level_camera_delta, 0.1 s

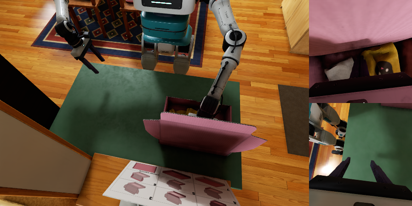R -362 785 696, 37 93 -8, -25 2 -97, 81. L 155 875 273, -12 96 -23, -97 -7 23, 2. Base. Camera 903, -4 87 49, 100 5 0

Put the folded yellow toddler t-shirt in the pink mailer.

R500500500 L500496497497500498501 B500500500
